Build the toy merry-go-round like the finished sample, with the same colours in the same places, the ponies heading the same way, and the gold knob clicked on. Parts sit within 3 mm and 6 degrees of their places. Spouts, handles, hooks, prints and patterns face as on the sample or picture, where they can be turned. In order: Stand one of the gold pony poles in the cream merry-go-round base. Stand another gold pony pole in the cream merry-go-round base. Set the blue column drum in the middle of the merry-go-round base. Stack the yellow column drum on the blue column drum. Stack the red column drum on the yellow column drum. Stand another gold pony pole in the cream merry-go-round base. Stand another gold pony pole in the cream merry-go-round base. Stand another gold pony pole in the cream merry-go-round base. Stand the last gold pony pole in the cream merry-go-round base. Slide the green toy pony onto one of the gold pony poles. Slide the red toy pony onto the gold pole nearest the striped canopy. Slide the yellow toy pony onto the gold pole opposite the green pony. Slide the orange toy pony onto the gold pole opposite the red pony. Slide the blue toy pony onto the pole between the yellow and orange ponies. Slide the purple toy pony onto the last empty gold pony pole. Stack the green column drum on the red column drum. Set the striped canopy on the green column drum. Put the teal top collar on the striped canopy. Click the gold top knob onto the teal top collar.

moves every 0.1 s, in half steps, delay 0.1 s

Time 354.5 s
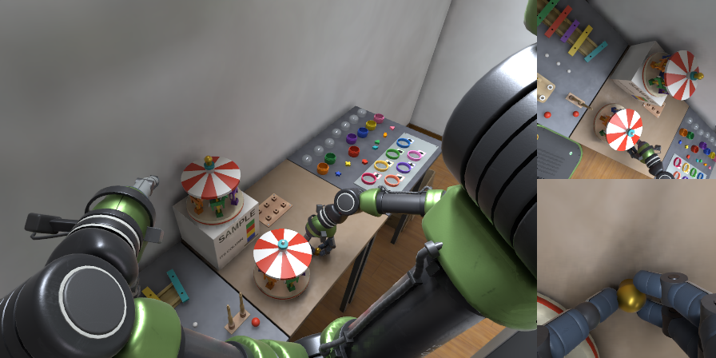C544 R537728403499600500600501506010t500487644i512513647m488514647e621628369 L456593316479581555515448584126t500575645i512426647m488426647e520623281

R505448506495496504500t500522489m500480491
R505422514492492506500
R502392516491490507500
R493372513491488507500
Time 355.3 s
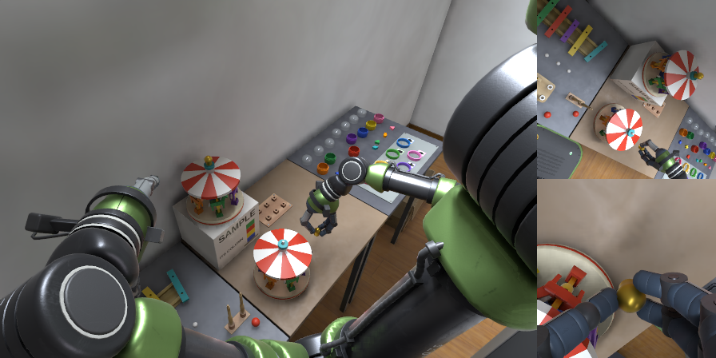C544 R534701404495600494599506514009t500487644i512513646m488514647e626627366 L457593316479581555515448584126t500575645i512426647m488426647e520623281

R390410413503496488500
R389426409505496486500
R405450420506496485500
R428472437506498485500
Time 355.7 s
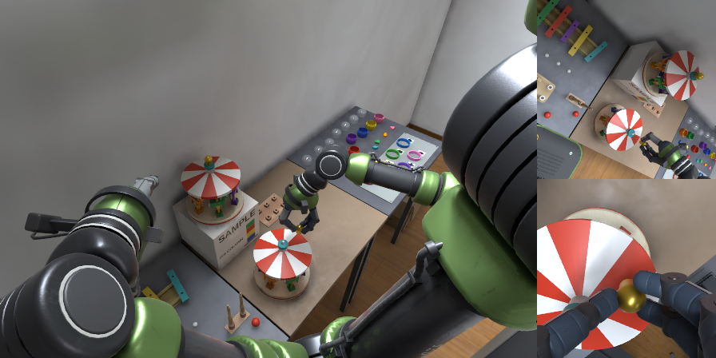C544 R518686392502600496599499517009t500487644i512513646m488514647e616628370 L456593317479581554515448584126t500575645i512426647m488426647e520623281

R459488461
R481494479504500495500
R497498492
hold
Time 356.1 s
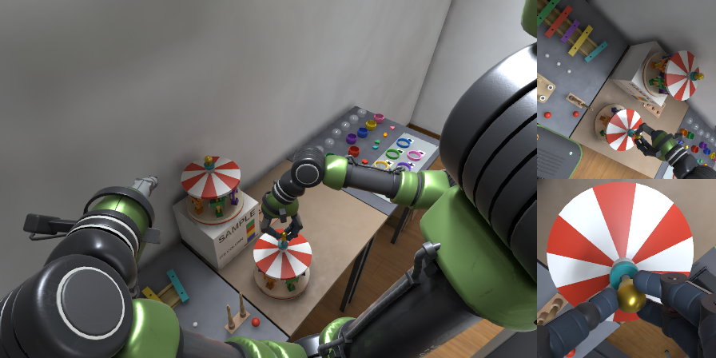C544 R508683384509600499598492518009t500487644i512513646m488514647e606627372 L456593316479581555515448584126t500575645i512426647m488426647e520623281

hold
hold
R501504502500500503500
R502508503501500504500
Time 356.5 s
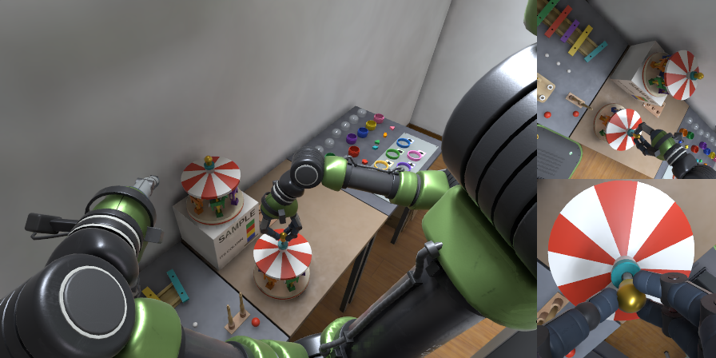C544 R508683384508600500598492518009t500487644i512513646m488514647e606626372 L456593316479581555515448584126t500575645i512426647m488426647e520623281

R505514504
R504514502
R504514502
R503514500
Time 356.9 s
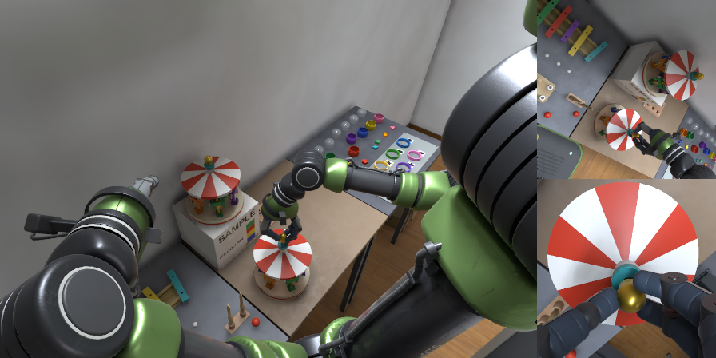C544 R508685384507600500598493518009t500487644i512513646m488514647e607627371 L456593316479581555515448584126t500575645i512426647m488426647e520623281

hold
hold
hold
hold
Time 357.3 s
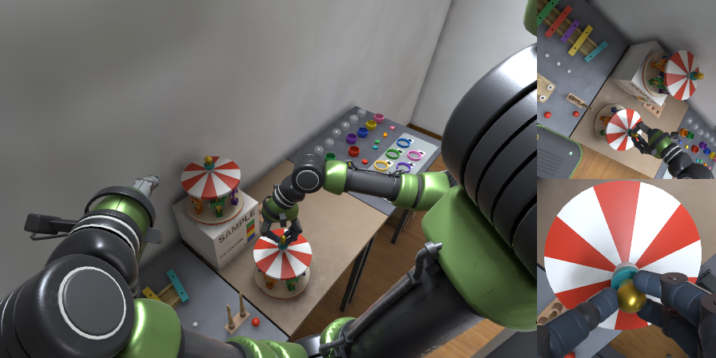C544 R508687384507600500598493518009t500487644i512513646m488514647e607627371 L456593316479581555515448584126t500575645i512426647m488426647e520623281

R501504502t500523488i500478489m500478489
R501508502
R501512502
R503514500
R503518500
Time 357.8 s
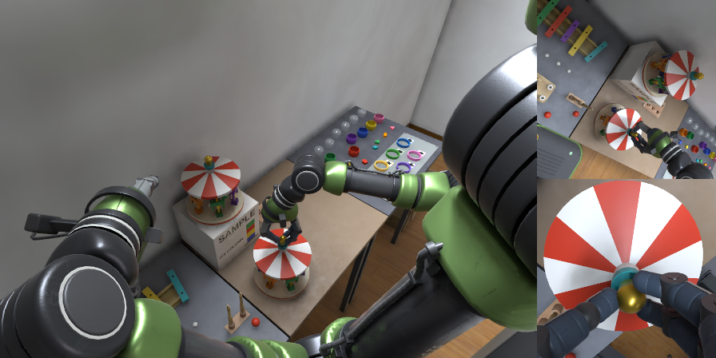C544 R508687384507600500598493518009t500487644i512513646m488514646e607627372 L456593316479581555515448584126t500575645i512426647m488426647e520623281

R504522499
R506526501500500500500
R506528501t500524487i500479491m500479491
R506528501
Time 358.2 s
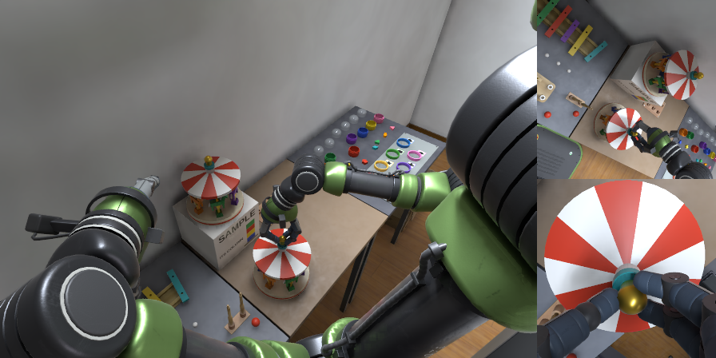C544 R508688384506600500598494518009t500488643i512514646m488514646e606626372 L457593316479581555515448584126t500575645i512426647m488426647e520623281

hold
R506518501
R507512499
R507506499
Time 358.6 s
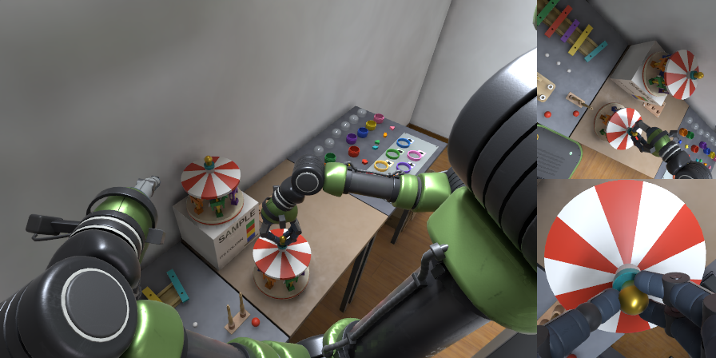C544 R508688384506600500598494518009t500489643i512514646m488515646e606626372 L457593316479581555515448584126t500575645i512426647m488426647e520623281

R507500499
R506496501
R506492501
hold
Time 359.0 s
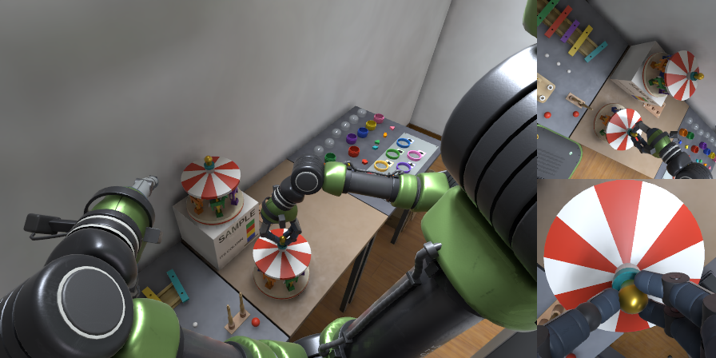C544 R508687384507600500598493518009t500488643i512514646m488515646e606627372 L456593316479581554515448584126t500575645i512426647m488426647e520623281

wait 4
R503498500
R503502500
hold
R504502499
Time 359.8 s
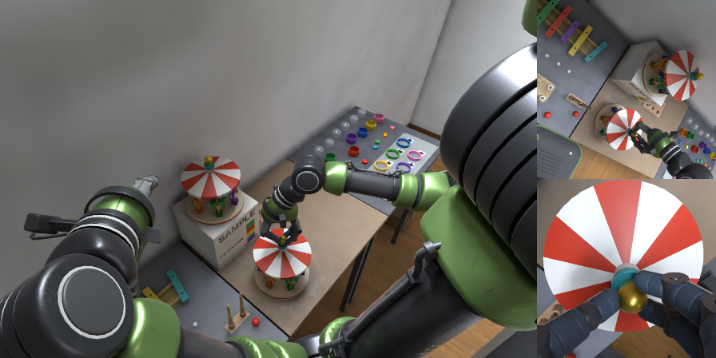C544 R508687384506600500598494518009t500488644i512514646m488515646e607627371 L456593316479581555515448584126t500575645i512426647m488426647e520623281

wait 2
Rt500512495i500489496m500489496
Rt500501500i500499500m500499500
Rt500499500i500501500m500502500
Rt500498500i500503500m500503500
Rt500497500i500504500m500504500
Rt500495500i500506500m500505500
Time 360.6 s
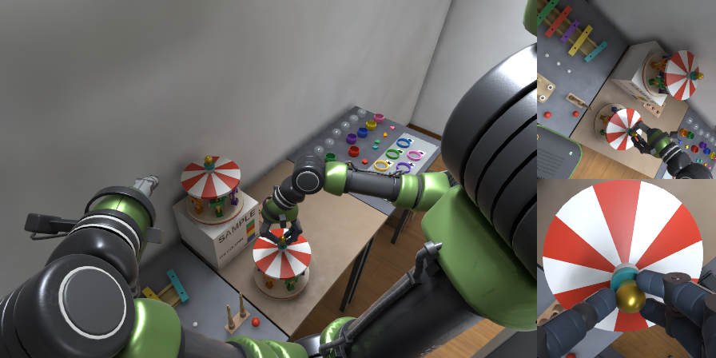C544 R508687384506600500598494518015t500485644i512516647m488517647e607627371 L456593316479581555515448584126t500575645i512426647m488426647e520623281

R503500500t500494500
Rt500494501i500503500
Rt500497501
hold
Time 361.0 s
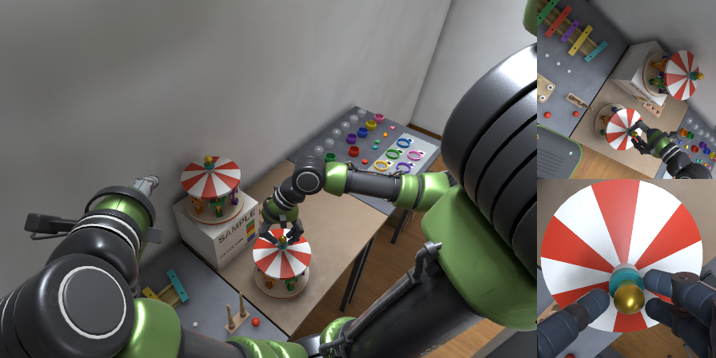C544 R508688384507600500598494518026t500478645i512521647m488521647e607627371 L456593316479581555515448584126t500575645i512426647m488426647e520623281

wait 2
R503472500t500492500i500509500m500508500
R504446499t500490500i500510500m500510500
R512420499
R520408497
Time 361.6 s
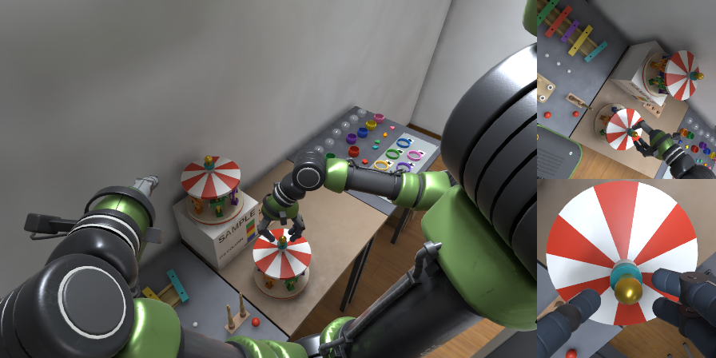C544 R508683384506600500598494518040t500471646i512528647m488528647e607627371 L456593316479581555515448584126t500575645i512426647m488426647e520623281

R538416493
R553432490
R563456487
R563474487
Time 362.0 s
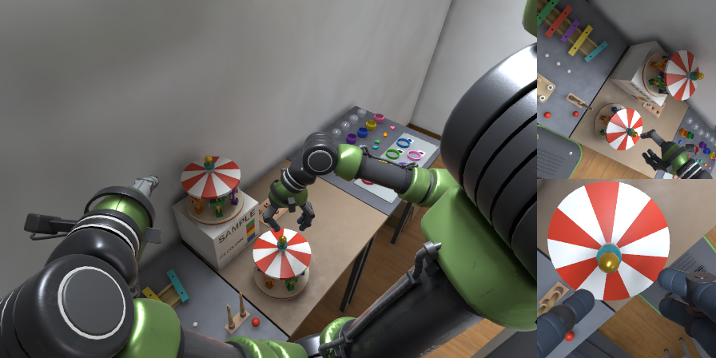C544 R514671383506600500598494518046t500468645i512531647m488531647e611627371 L456593316479581555515448584126t500575645i512426647m488426647e520623281

R547488492
hold
R512498499
hold
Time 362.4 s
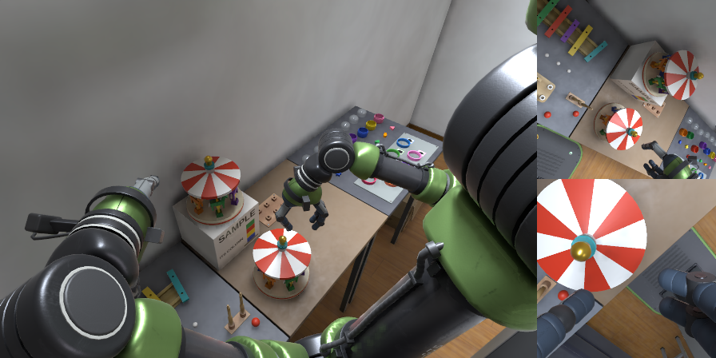C544 R520668381506600500598494518046t500468645i512531647m488531647e618628369 L457593316479581555515448584126t500575645i512426647m488426647e520623281

hold
hold
hold
hold
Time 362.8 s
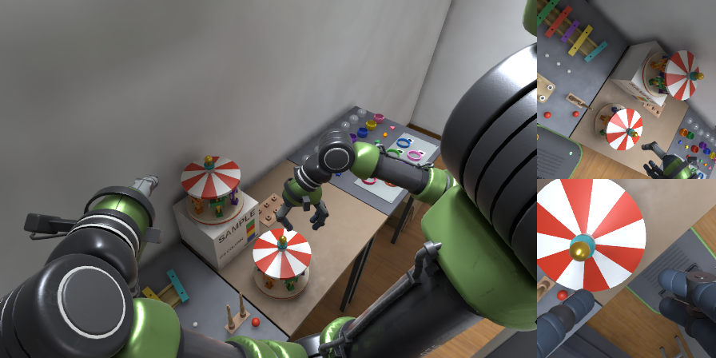C544 R520669381507600500598494518046t500468645i512531647m488531647e618628369 L456593316479581555515448584126t500575645i512426647m488426647e520623281

hold
hold
hold
hold
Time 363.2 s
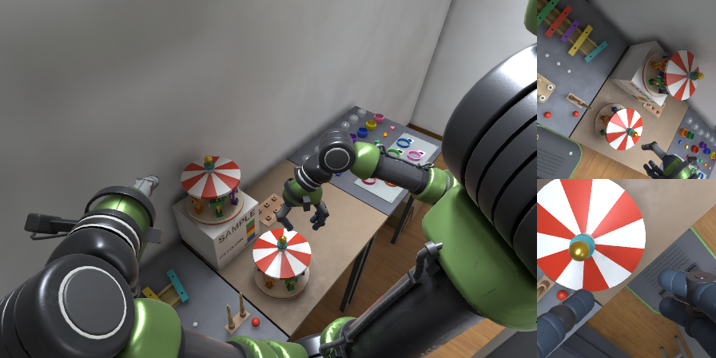C544 R520669381507600500598494518046t500468645i512531647m488531647e618628369 L456593316479581555515448584126t500575645i512426647m488426647e520623281

hold
hold
hold
hold
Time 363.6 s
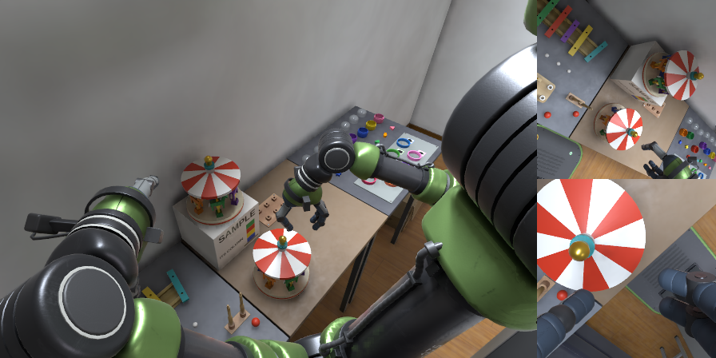C544 R520669381507600500598494518046t500468645i512531647m488531647e618628369 L456593316479581555515448584126t500575645i512426647m488426647e520623281

done
